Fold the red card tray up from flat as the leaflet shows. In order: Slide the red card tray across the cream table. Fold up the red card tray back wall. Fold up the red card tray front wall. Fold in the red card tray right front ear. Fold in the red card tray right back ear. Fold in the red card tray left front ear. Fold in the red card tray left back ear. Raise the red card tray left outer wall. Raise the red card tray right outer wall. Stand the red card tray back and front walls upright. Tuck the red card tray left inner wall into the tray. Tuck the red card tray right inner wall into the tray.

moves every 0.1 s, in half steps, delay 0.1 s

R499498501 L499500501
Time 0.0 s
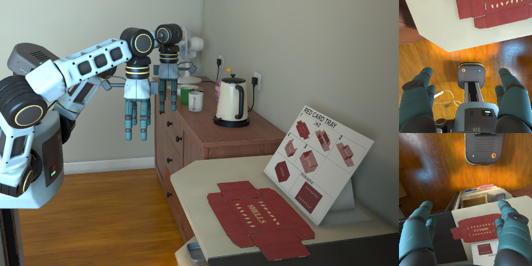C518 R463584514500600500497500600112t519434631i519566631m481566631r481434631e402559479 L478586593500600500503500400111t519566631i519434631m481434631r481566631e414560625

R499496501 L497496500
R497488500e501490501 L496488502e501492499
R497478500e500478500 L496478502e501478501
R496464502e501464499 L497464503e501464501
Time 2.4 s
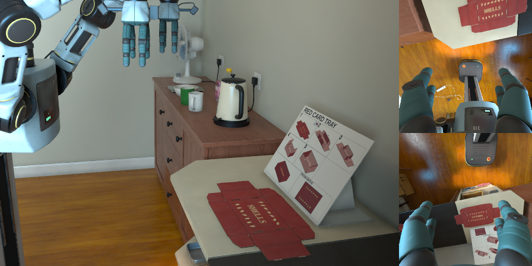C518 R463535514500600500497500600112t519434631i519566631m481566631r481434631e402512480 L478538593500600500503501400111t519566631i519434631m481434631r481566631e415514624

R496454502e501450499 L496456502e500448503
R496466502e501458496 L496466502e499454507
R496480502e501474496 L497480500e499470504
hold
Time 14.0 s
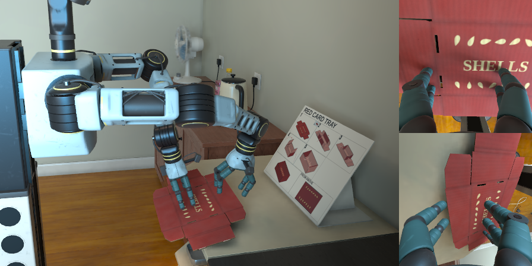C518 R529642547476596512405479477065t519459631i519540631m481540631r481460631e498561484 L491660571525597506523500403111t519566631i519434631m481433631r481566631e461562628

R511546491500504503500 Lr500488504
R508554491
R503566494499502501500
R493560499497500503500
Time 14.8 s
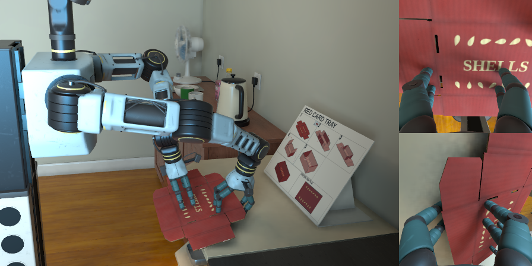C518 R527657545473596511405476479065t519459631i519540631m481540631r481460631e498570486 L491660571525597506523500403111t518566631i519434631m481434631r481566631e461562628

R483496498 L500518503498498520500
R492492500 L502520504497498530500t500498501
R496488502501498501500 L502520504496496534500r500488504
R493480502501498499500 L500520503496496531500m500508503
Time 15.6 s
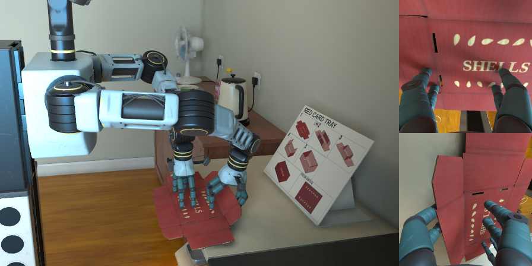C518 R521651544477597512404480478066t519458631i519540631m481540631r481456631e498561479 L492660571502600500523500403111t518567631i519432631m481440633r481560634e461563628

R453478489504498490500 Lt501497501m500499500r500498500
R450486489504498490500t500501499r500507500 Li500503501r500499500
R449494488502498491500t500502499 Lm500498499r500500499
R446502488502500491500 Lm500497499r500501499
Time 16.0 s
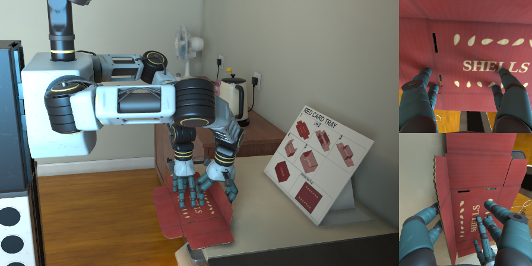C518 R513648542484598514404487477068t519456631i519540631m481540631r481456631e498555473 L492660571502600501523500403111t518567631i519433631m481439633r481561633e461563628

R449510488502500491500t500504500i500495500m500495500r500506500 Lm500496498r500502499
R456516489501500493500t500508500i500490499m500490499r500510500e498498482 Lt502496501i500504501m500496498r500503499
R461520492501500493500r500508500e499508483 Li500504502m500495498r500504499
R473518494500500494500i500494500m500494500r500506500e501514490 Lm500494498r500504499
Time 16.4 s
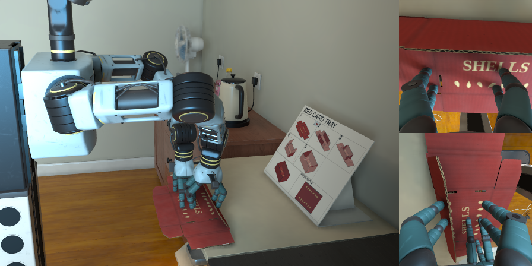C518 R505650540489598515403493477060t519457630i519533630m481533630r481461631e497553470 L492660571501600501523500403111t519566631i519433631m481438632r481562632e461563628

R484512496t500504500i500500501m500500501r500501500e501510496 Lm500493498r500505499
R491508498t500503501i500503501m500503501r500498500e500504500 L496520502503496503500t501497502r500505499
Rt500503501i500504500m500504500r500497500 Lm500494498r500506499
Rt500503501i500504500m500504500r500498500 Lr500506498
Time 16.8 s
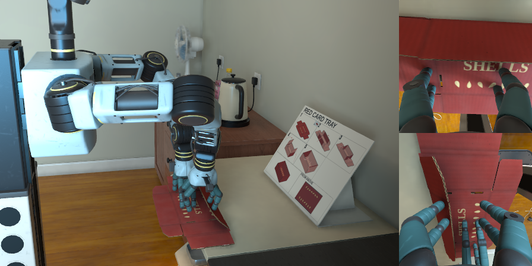C518 R504651540491598516403495477063t519455631i519534631m481534631r481459631e497553469 L492660572500600500523500403111t519566631i519434631m481434631r481563632e461564628

Ri500504500m500504500r500499500 Li500504501m500496498r500507497
Rr500499500
Rt500509500i500498500m500498500r500503500 Lr500507497
R510494501499502504500t500510500i500494500m500494500r500509500 Lm500498499r500508497
R530482506498504509500 Lt500496501
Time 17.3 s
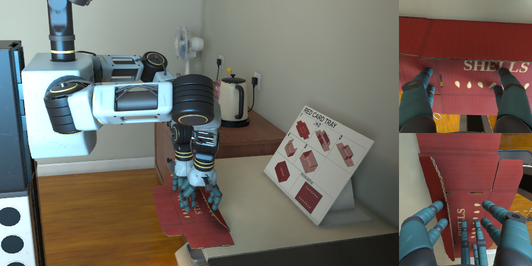C518 R504651540491598516403495477066t519454631i519536631m481536631r481458631e497553469 L492660572500600500523500403111t519566631i519434631m481432630r481564632e461564628

R549478509496506513500t500510500i500494499m500494499r500509500 Lr500508497
R563482511498504514500t500509499i500494499m500494499r500508499 Lm500499500r500508497
R564494513498502511500t500507499i500495499m500495499
R560506512499502510500t500505500 Lm500499500r500508497
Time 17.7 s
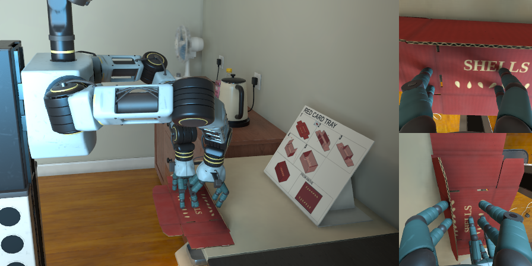C518 R512648542485598514403488479048t519465631i519529630m481529630r481468631e498557472 L492660572500600500523500403111t519566631i519434631m481432630r481565631e461564628

R546490509500502503500t500504500i500498500m500498500 Li500503502m500501500
R530454506501500493500
R513434501503500481500 L496506502
R497448497504500471500t500495501i500508501m500508501r500496501 L494484500r500507497
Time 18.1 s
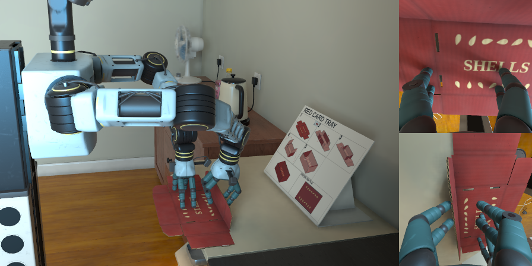C518 R519644543484598514403487480041t519470630i519527630m481527630r481470630e498555472 L492660572500600500523500403111t519566631i519434631m481432630r481566631e461564628

R476478494507500466500t500489501i500514501m500514501r500489501 L507474501504498501500t500496501r500506497
R454498491507500463500r500489501e490460472 L530476503501502501500m500501501r500500499
R456502492505500474500i500509500m500509500 L531486501t500502500i500499499r500495502
R471502496504500487500 L518496501t500503499i500498498
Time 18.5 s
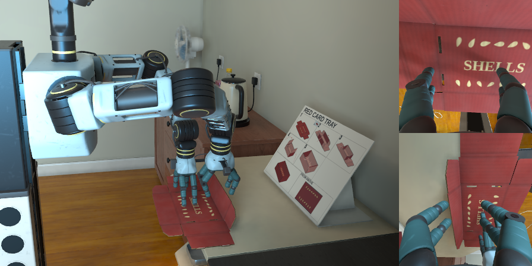C518 R516640542505598518402508480062t519460631i519538631m481538631r481461631e496547467 L494657572499600502523502403109t519562632i519437633m481433631r481572629e461562627

Lt500503499r500495502
Li500498499
hold
R497498500
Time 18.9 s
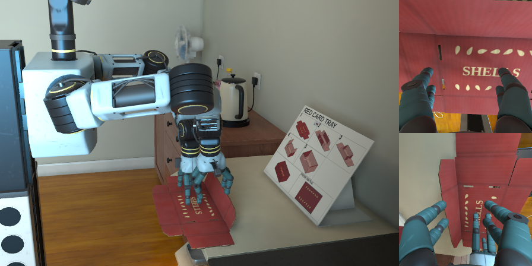C518 R514640542508598519403512480065t519459631i519541631m481541631r481459631e496547467 L496657572499600502523502403111t519566631i519434631m481434631r481566631e462562627

R493498499500500497500 L501498499
R486500498501500496500 L507498498
R460510490502500491500e499510486 L524500500501504499500
R427520485502500486500e499514480 L541502502501506499500
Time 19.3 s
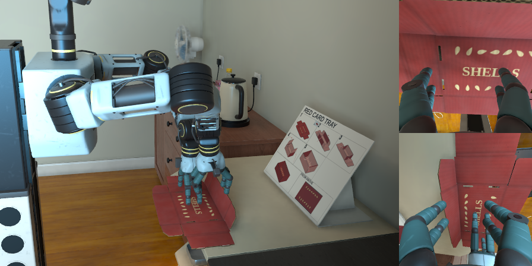C518 R512640542509598519403513480066t519459631i519541631m481541631r481459631e496547466 L497657572499600502523502403111t519566631i519434631m481434631r481566631e462562626

R400530479503500481500e500532476 L541508502
R387532478503500481500e503542479 L524518500
R384532478503500481500e507546490 L509526502
R386532480505500480500e509550508 L500530500
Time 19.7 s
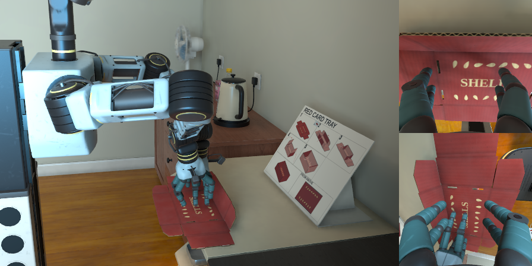C518 R496645538519596521405524480066t519459631i519541631m481541631r481459631e496553462 L503659572499600502520502402111t519566631i519434631m481434631r481566631e463565623

R402544483505500480500e510562525 L497524500
R423560486505500477500e509576535 Le504512493
R454574491505500477500e505584542
R477580495506500478500e499582540 Lm500501500
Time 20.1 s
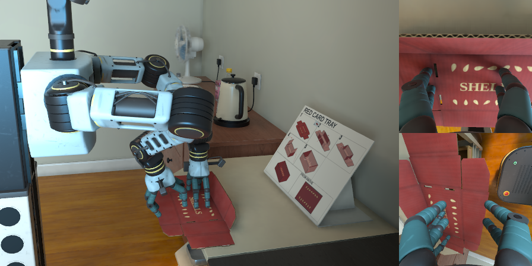C518 R480653535532592524409537481066t519459631i519541631m481541631r481459631e498565468 L503661572500600501520501402111t519566631i519434631m481433631r481566631e463566623

R506562503505500483500
R530534506 Lt499500501
R537498507500500497500 Li500501501
R527470503500498503500 Lr500499501
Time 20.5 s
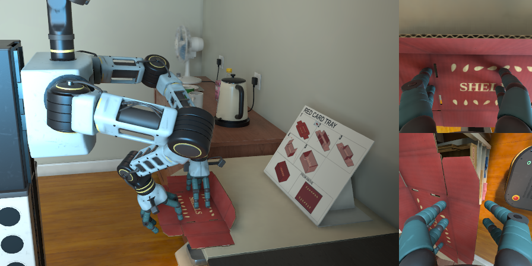C518 R481663535540588526413546482066t519459631i519541631m481541631r481459631e497571470 L503661572500600501520501402111t519567631i519433631m481433631r481566631e463566623

R517454502499500507500 Lt500499500m500502501
R514448502498500511500e502444480 L497516500
R521448503496500516500e499440483
R529450507496500516500m500496500e498436482 Lr500499501
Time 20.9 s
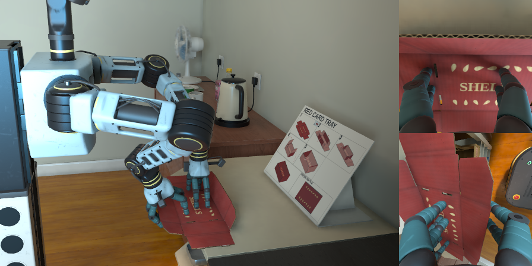C518 R484656535536590525411541482068t519459631i519543631m481544631r481459631e498563467 L503660572501600501521501402111t519566631i519433631m481433631r481566631e463566623

R537456510496500516500i500498500m500495500 Li500502500
R544462511496500516500i500497500
R551468512498500517500m500494500
R554476512498500517500i500496500m500493500e493486480 Lt499499500m500502501
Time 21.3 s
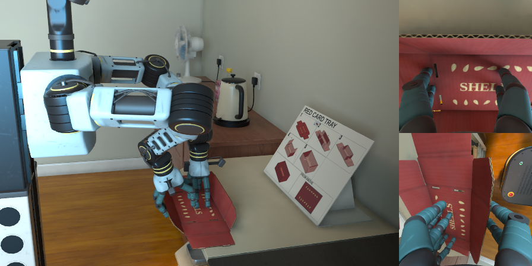C518 R490649537528593523407532480068t519459631i519543631m481544631r481459631e497555464 L503660572500600501521501402111t519566631i519434631m481433631r481567631e463566623

R554486512498500514500e496500480
R554496512498500514500i500495500m500492500e498504493 Lr500498501
R554504512498500514500i500494500 Lt500498501i500502501m500503501
R551510512499500513500m500493500
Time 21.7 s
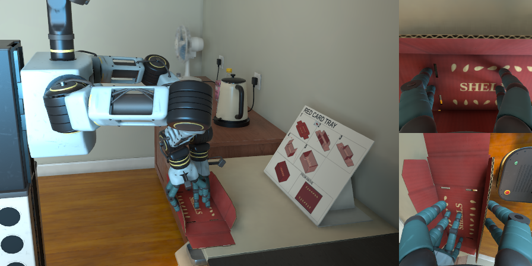C518 R499647539519596521405523480069t519459631i519544631m481542631r481459631e496555462 L503661572500600501521501402111t518566631i519434631m481433631r481567631e463566624

R546516509498500511500i500493500
R541520508499500510500
R529516507i500492500
R517510505500500503500i500491500 Li500502502r500497501
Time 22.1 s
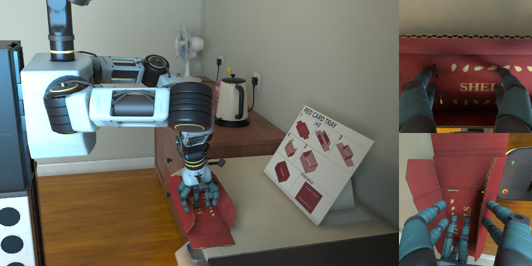C518 R506650540511597520403515480069t519459631i519544631m481539631r481459631e497557464 L503660572500600501521500402111t519566631i519434631m481434631r481567631e463566624

Ri500490500
Ri500489500m500498500
Rm500499500
Ri500488500 Li500503501
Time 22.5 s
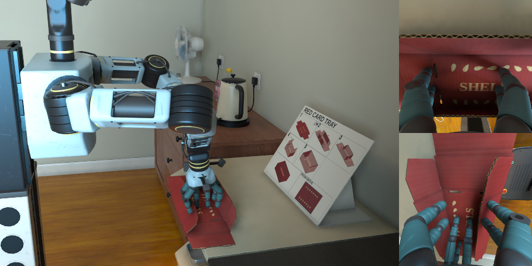C518 R507651540510597520403514480069t519459631i519545631m481538631r481459631e497557465 L503660572500600501521501402111t519566631i519433632m481434631r481566631e463566623

Ri500487500m500500499
R503500500t500497500i500489500m500503500r500497500
R490490496501500496500t500485500i500502502m500517500r500485500 Li500503500
R471478493502498489500t500478500i500514503m500526500r500475500 Lt499498501m500504501
R450476489502498486500i500518502m500524500
R437484486504498484500t500488499i500520499e495486490 Lr500497501
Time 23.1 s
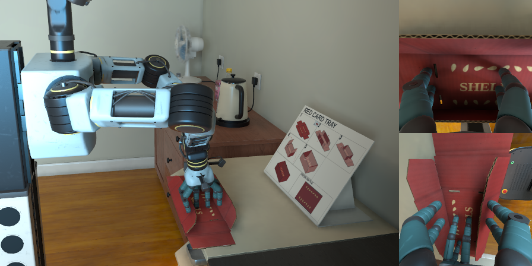C518 R504648540514597520404518479095t519442632i519553633m481556632r481442632e496555463 L503661572500600501521501402111t518566631i519434631m481434631r481567631e463566624

R437496486i500514497
R443506488i500507498 Lm500503502
R456486492499500504500i500500499
R471450493498498511500 Li500503502m500504502r500496501
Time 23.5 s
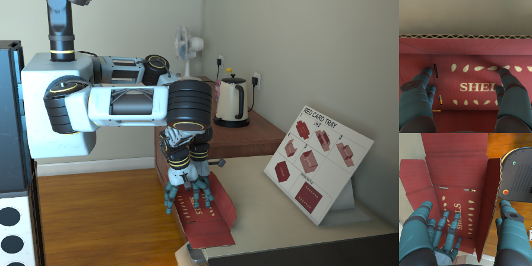C518 R494648537519596522405524479112t519434631i519569631m481567631r481434631e496555461 L503661572500600501521500402111t518566631i519434630m481434631r481567631e463566624

R481440480495478514500i500498500
R483464457492450512500e478462450
R482490440492428506500e475488436
R483502433492418503500e470522421 Lt500497501
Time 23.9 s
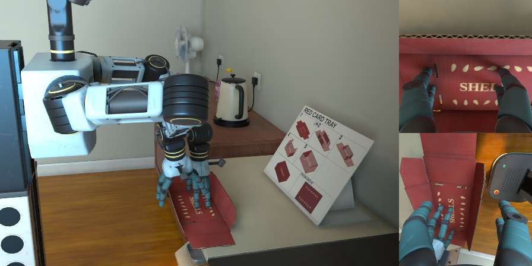C518 R490640532509597521409517462112t519434631i519566631m481567631r481434631e493549453 L503660572500600501521501402111t518566631i519434631m481434631r481566630e463566623

R481504431492416503500e467532421
R481506431492416503500e464536427 Li500504501
R481506431492416503500e465524438 Lr500497502
R481506431492414503500e465522446
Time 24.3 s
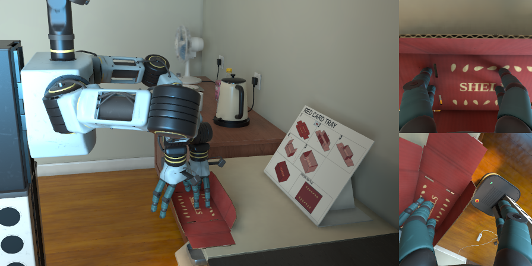C518 R486640520497598518439513422112t519434631i519566631m481567631r481434631e486555440 L503661572501600501521501402111t519566631i519434631m481433631r481566630e463566623

R481506431492414503500e465522452 Lm500505502
R481506431492414503500e467516456
R481506431492416503500e470510465 Lr500496502
R480506433493416502500e469516469
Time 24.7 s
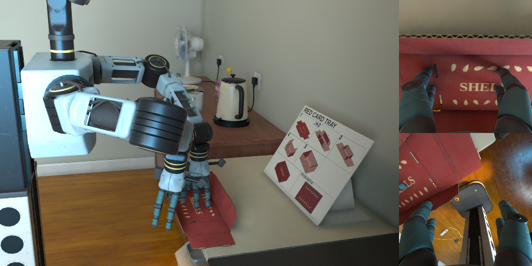C518 R483641508488599510486509401112t519434631i519566631m481567631r481434631e480558431 L503660572500600501521501402111t519566631i519434631m481434631r481566631e463566623

R484528450494436495500e478522474
R490558472498464485500e487540488 Li500504502e505508488
R504576493502486480500e500540500
R519576503502498480500e510538512
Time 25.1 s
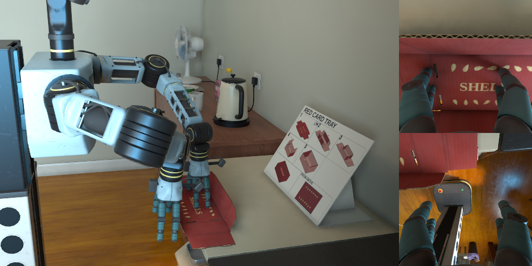C518 R480648499491599504521505402112t519434631i519566631m481567631r481434631e477563428 L503660572500600501521501402111t519566631i519434631m481434631r481566631e463566623

R537554510504500484500
R554528515 Lm500505502
R565508518
R569500520
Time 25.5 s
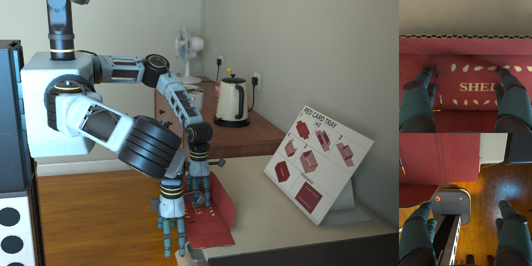C518 R487657501498600505522505403112t519434631i519566631m481567631r481434631e480566432 L503660572500600501521501402111t519566631i519434631m481434631r481566631e463565623

R565500524
R561500528
R551500536
R544498543 Lr500495501
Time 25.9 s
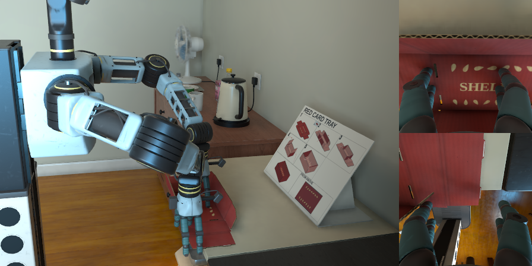C518 R499657505498600505522506403112t518434631i519566631m481567631r481434631e485566437 L503660572500600501521501402111t519566631i519434631m481434631r481566631e463565623

R535500551e535498554
R527500560e535500559 Li500505501m500506502
R514500567
R502498569
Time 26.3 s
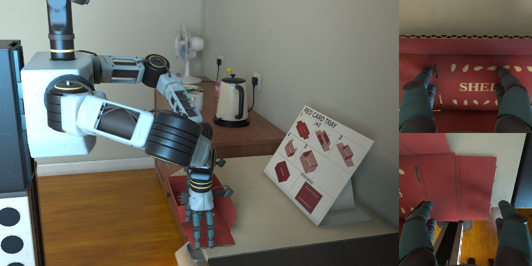C518 R505657514499600505522505403112t518434631i519566631m481567631r481434631e491566447 L503660572500600501521501402111t519566631i519434631m481434631r481566631e463565623

R486498566r500498499 Lt500498502
R471500558
R471500541r500496498
R481500521500500500500 Lt500497501i500504502r500495503
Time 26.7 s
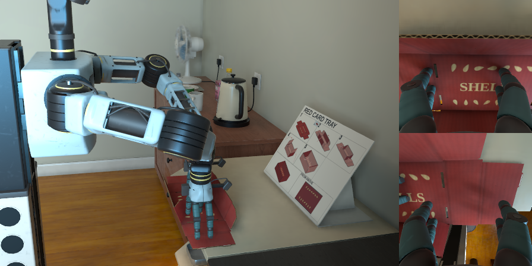C518 R502657525499600505522505403112t519434631i519566631m481567631r481436632e494568455 L503660572501600501521501402111t519567632i519434631m481434631r481566630e463565623

hold
Rr500498499
hold
Lt500497501
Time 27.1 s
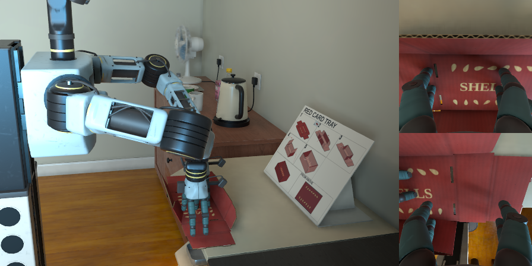C518 R501657527499600505522505402112t519434631i519566631m481567631r481433630e494568456 L503660572500600501521501402111t519566631i519434631m481434631r481566631e463565623

Lm500505502
hold
R501502501
hold
Rr500500501
Lt500497501i500504502
Rr500501501 Lt500496500r500494501
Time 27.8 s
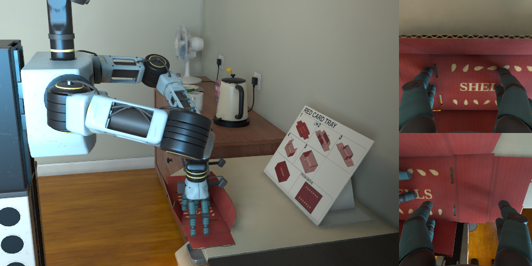C518 R501657527499600505522505402112t519434631i519566631m481567631r481433631e494568456 L503660572500600501521500402111t519566631i519434631m481434631r481566631e463565623

Rr500501500
R502498491
R516492468r500501500 Lt499497501
R529482442r500501500
